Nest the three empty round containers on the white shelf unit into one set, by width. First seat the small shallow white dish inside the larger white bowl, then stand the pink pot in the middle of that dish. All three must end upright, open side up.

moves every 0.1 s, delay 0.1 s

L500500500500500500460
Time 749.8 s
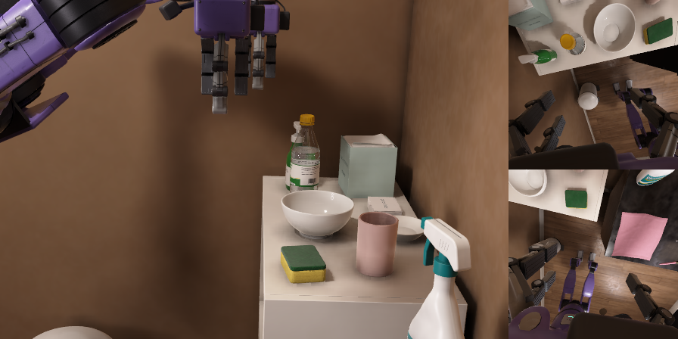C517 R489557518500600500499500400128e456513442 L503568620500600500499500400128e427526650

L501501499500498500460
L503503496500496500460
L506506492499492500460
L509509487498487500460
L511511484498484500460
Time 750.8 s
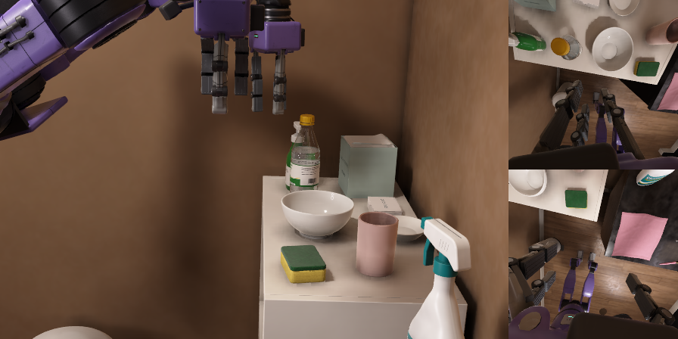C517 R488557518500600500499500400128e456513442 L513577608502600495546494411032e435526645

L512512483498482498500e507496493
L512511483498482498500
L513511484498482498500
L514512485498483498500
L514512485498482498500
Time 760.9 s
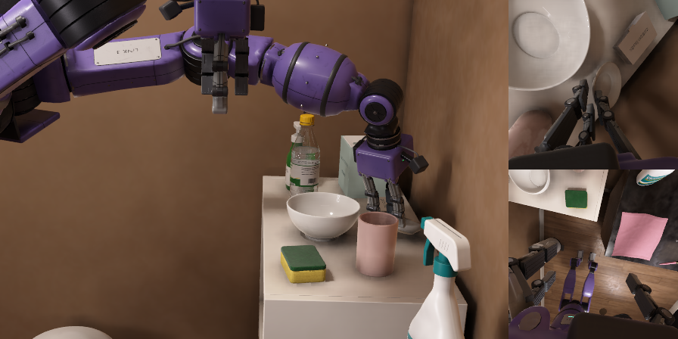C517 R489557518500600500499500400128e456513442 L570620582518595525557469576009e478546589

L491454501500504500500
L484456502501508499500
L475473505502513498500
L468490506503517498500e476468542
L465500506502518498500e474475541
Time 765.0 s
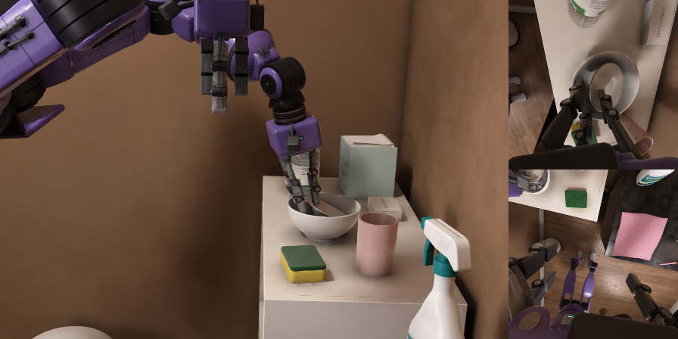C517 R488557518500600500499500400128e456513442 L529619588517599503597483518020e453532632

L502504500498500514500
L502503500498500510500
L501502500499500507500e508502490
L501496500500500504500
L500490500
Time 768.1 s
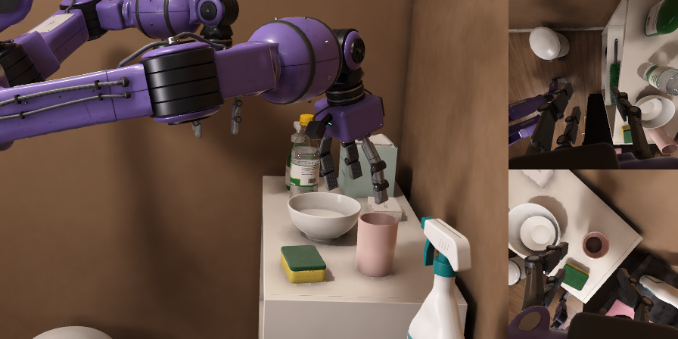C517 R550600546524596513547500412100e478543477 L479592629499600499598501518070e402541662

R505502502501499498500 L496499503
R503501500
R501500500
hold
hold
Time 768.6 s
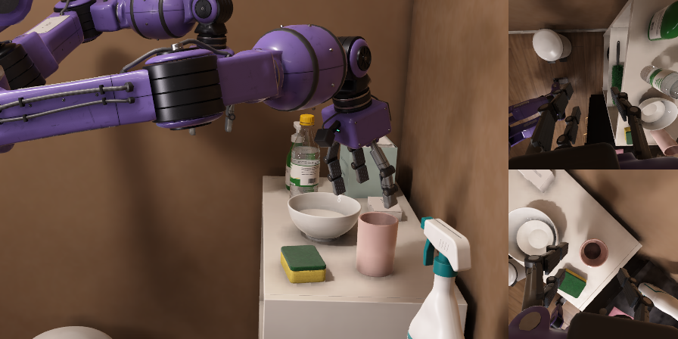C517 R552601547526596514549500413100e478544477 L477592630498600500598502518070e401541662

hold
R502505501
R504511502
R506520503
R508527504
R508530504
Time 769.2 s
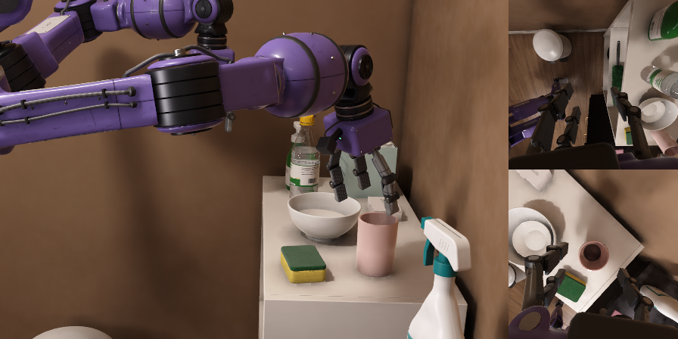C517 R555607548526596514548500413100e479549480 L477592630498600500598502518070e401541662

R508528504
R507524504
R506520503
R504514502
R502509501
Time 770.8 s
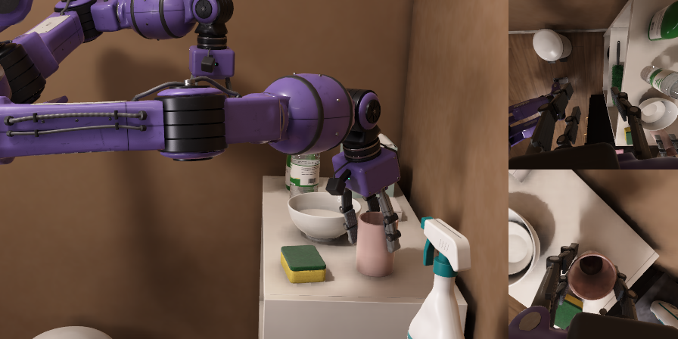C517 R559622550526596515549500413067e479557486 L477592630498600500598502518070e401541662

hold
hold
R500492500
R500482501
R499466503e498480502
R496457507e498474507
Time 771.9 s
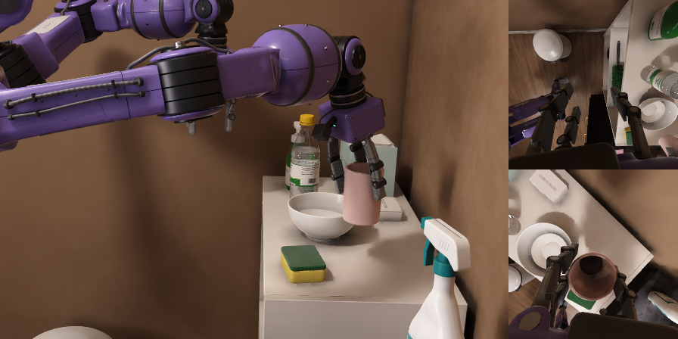C517 R550602567526596514548500413067e476545498 L477592630498600500598502518070e401541662

R478499545
R481499539
R485500530
R491499519
R495499511
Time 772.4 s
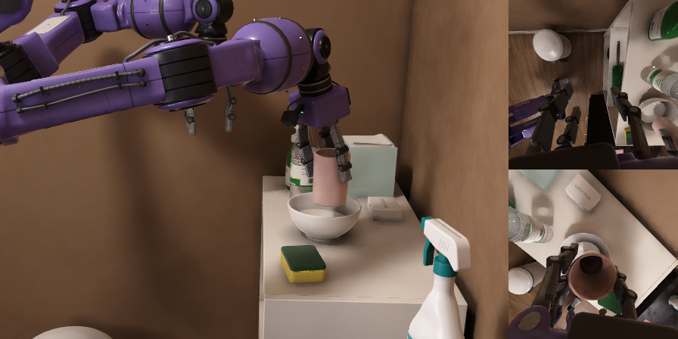C517 R539602587526596514548500413067e473545512 L477592631498600500598502518070e401541662

R497499505
R498499502
hold
hold
R500505500
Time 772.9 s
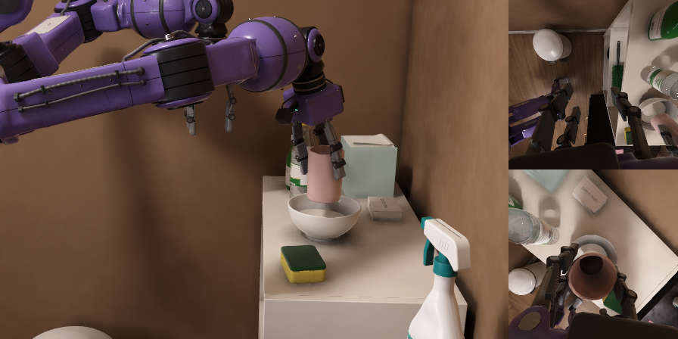C517 R538602590526596514549500413067e472545513 L477592630498600500598502518070e401541662

R500511499
R499518499
R500520499
R500519499
R499514500
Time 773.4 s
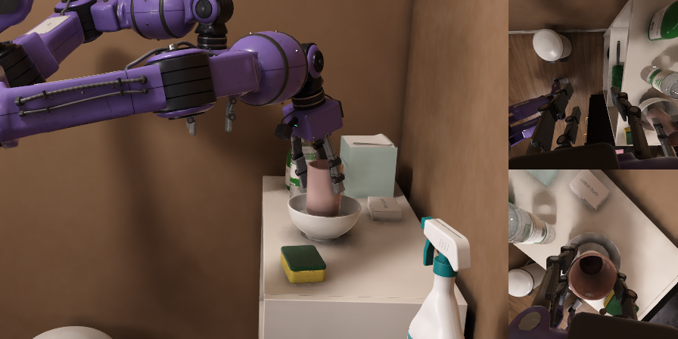C517 R538611589526596514548500413067e473550511 L477592630498600500598502518070e401541662

R499512500
R500511500
R501507501
R501502502
R500501502
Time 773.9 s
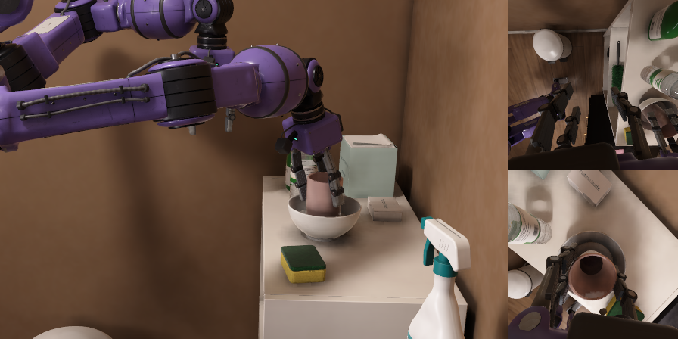C517 R538616590526596514548500413067e473552512 L477592630498600500598502518070e401541662

hold
hold
hold
R500501500500500500519
hold
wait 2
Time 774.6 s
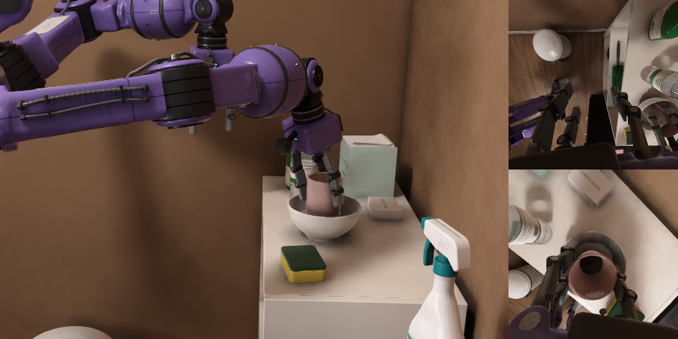C517 R538616590526596514549500413067e473553513 L477592630498600500598502518070e401541662

hold
hold
R501496500
R501491500
R500480500
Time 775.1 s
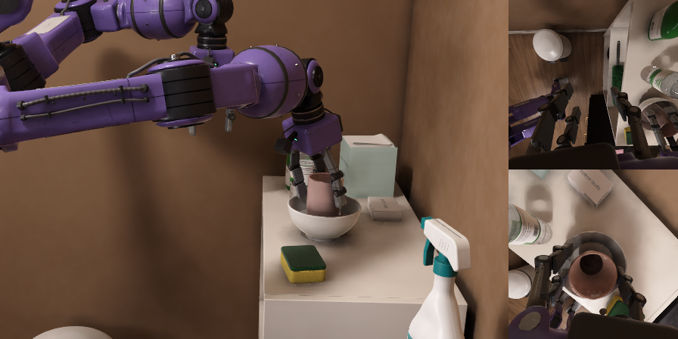C517 R538615590526596514549500413086e473552513 L477592630498600500598502518070e401541662

R500468500
R496460498501500499500
R489458494502500497500
R484461488503500494524
R478467484504500492500
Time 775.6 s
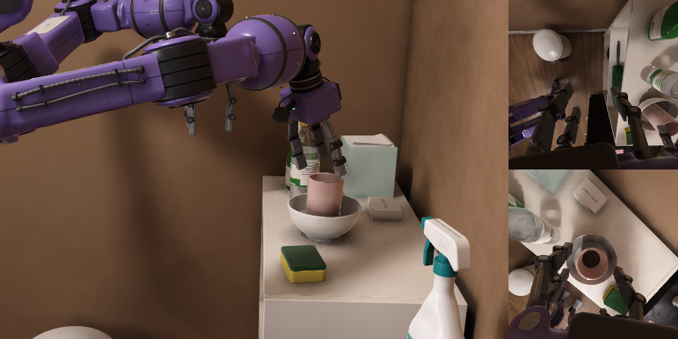C517 R535596588530594516549500413086e474539503 L477592631498600499598502518070e401541662

R476475483504500492500e499472454
R479481486504500494500e497478465
R485487490503500496500
R491492494501500498500
R496496497500500499500
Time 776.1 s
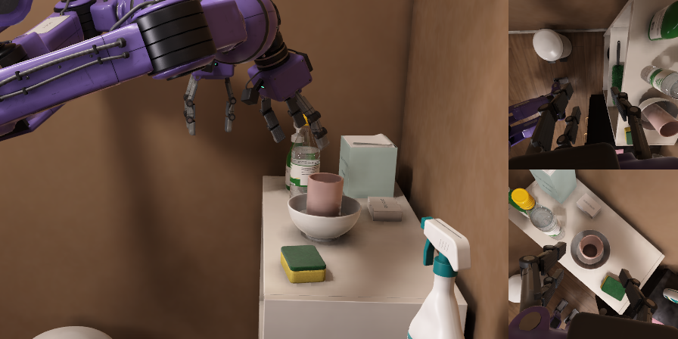C517 R525584580542588523548500412111e473528486 L477592630498600500598502518070e401541662

hold
hold
hold
hold
hold
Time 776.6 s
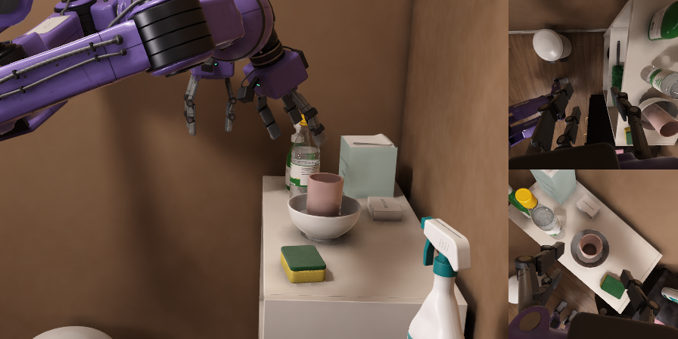C517 R525584580542588523548499412110e473528485 L477592630498600500598502518070e401541662

hold
hold
hold
hold
hold
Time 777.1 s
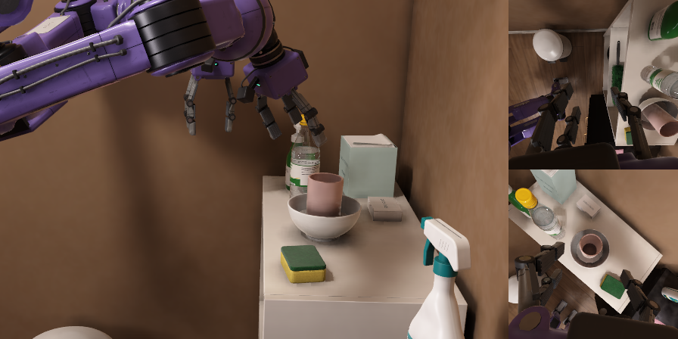C517 R524584580542588523548499412110e473528485 L477592630498600500598502518070e401541662

done
